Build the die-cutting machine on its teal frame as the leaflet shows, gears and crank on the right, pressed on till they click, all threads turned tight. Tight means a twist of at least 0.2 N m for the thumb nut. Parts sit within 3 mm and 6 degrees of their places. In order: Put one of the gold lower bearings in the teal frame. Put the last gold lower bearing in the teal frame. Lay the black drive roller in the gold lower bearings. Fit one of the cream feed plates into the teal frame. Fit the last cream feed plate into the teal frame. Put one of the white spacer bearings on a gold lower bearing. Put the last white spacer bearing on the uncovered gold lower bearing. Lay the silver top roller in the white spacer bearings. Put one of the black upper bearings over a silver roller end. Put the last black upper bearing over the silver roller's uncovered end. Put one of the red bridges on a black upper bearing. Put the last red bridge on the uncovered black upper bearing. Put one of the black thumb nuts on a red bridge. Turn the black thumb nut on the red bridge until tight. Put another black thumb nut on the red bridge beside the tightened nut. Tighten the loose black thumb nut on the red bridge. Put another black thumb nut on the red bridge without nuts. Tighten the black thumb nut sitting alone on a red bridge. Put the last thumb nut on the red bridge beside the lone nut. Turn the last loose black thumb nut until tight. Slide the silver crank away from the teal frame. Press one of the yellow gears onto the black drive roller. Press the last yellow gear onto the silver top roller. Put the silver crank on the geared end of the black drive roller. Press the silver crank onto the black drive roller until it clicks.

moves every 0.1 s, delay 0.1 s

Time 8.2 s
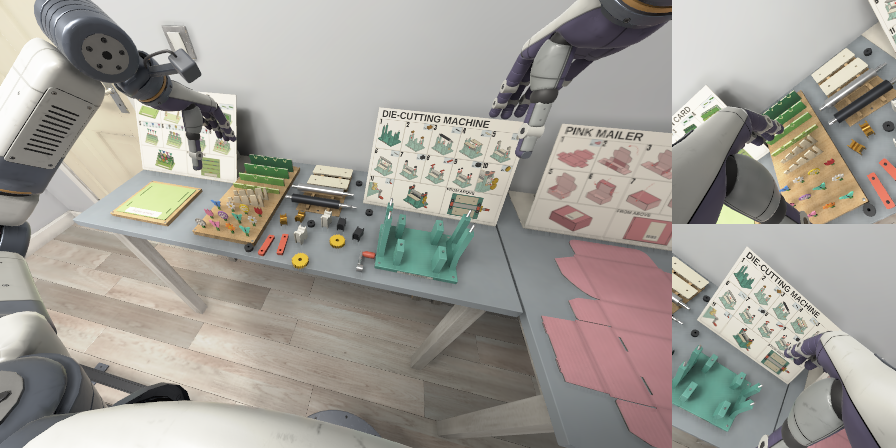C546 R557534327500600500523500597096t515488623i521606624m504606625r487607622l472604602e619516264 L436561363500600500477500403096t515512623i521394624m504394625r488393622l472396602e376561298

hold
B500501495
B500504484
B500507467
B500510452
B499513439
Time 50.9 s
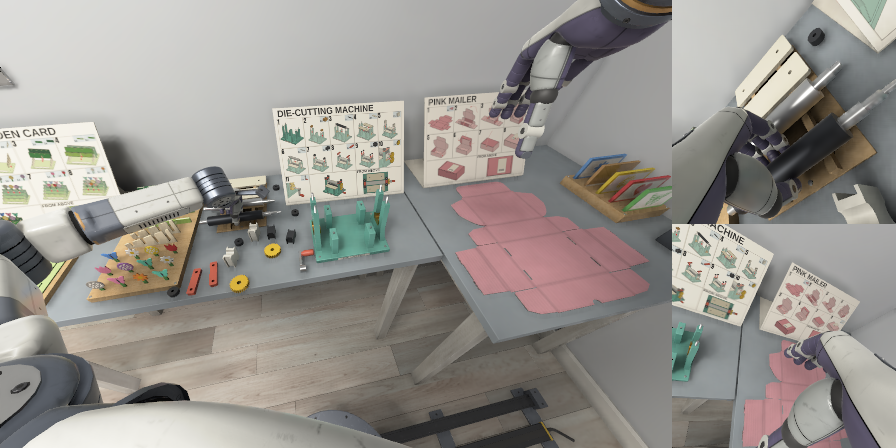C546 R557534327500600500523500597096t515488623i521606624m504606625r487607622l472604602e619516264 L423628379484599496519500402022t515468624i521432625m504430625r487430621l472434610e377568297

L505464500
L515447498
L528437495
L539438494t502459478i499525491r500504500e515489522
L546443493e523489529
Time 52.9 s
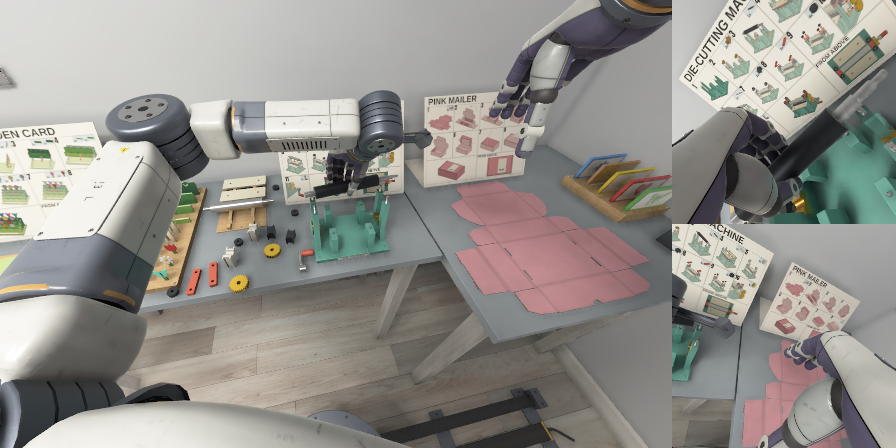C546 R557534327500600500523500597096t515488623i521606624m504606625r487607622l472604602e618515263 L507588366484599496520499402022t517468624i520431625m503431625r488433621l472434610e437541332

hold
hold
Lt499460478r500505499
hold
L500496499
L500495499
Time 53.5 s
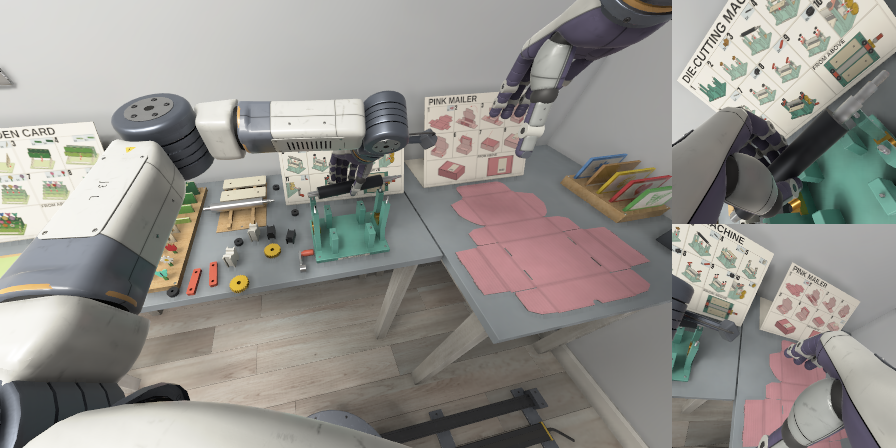C546 R557534327500600500523500597096t515488623i521606624m504606625r487607622l472604602e618515263 L508588365484599496520500402022t516468624i520431625m503431625r487432622l472434610e438541332

Lt499460479r501507498
hold
hold
L501505498500503501500
L501514498499506503500
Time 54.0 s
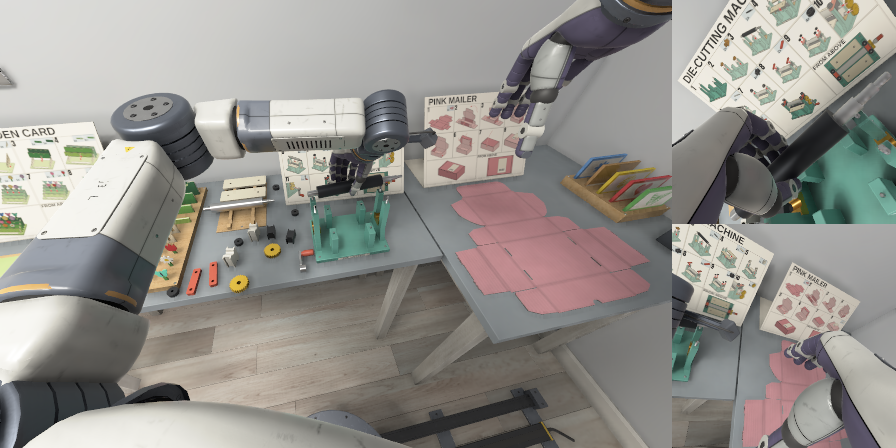C546 R557534327500600500523500597096t515488623i521606624m504606625r487607622l472604602e618515263 L508588365484599496520500402022t515468624i520431625m503431625r487432622l472434610e438540332

L501525497499506504500
L501529498499504503500
L500535498500502503500e504516502
L500535499e503514501
L500528499500500502500e505513501
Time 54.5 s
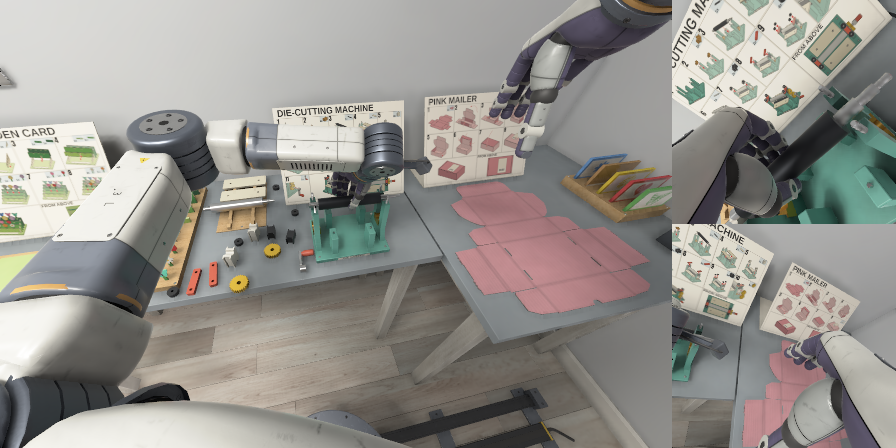C546 R557534327500600500523500597096t515488623i521606624m504606625r487607622l472604602e619516263 L508602365479598496512499401022t515468624i520431625m503431625r487432622l472434610e439547333

L500520499e504512501
L500511500e502505500
L500508498e501503500
L502504499e501502500
L503500500e503502501
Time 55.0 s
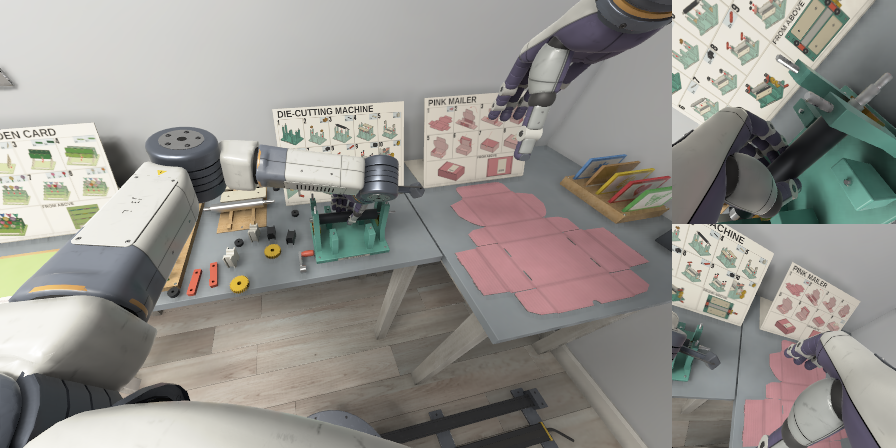C546 R557534327500600500523500597096t515488623i521606624m504606625r487607622l472604602e619516264 L508613365477597496512499401022t515468624i520431625m503431625r487432622l472434610e440552333

L502502500501500499500e501502500
L500504499501500498500e499502500
L499505499
L499504499500500498500
L500502499
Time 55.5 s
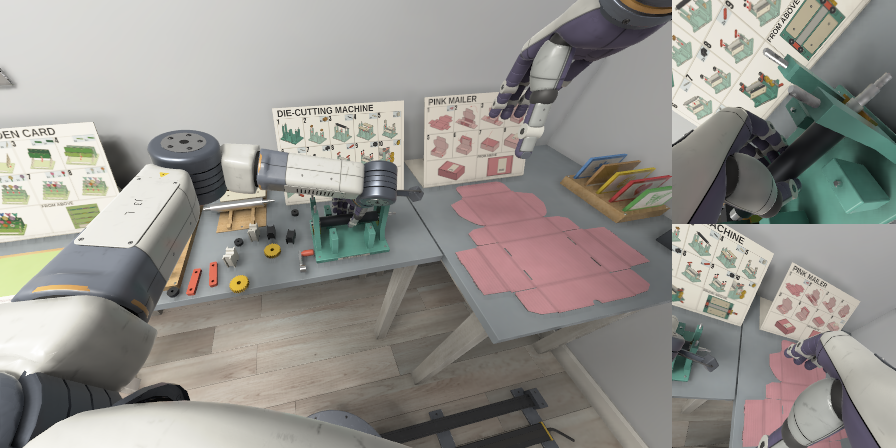C546 R557534327500600500523500597096t515488623i521606624m504606625r487607622l472604602e619515263 L509616365479598497512499401022t515468624i520431625m503431625r487432622l472434610e440554333

L500499499
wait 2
L500500499t498478492i501513497m501507498r500504499
Lt501500500i500501500m500501500r500501500
Lt500502500i500498500m500498500r500498500l500498500
Lt500504500i499496500m500496500r500496500l500495500
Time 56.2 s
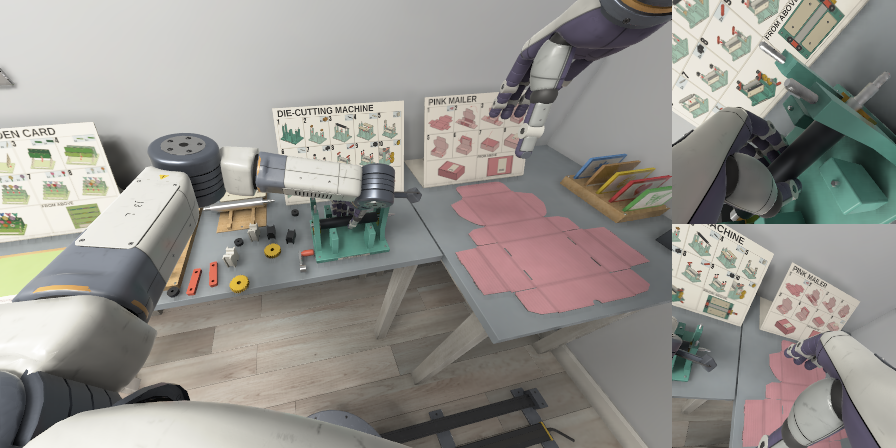C546 R557534327500600500523500597096t515488623i521606624m504606625r487607622l472604602e619515264 L509617365480598497513499401024t516469624i521430626m503430626r487432622l472434610e439555333

L500501499t499513500i500490500m500490500r500492500l500487500
Lt499521499i500482499m500483499r500485500l499482500
Lt500516500i501489500m500490500r500489500l501486499
Lt500508500i501498500m501497500
Lm501502500
